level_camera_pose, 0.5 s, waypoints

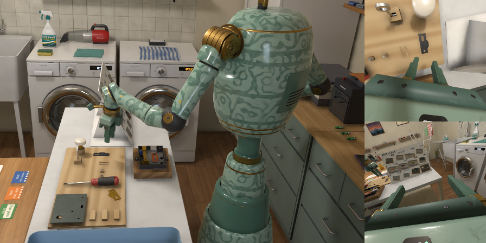R 247 714 2023, -98 14 10, 10 1 99, 110. L -251 812 1583, -9 99 14, 30 -11 95, 33. Base. Camera 910, 3 41 91, 100 -6 0
R562679756402514510510501599110 L437703646491599514530489595033 B500500500

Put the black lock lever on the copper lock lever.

L423713648499600500494500600033
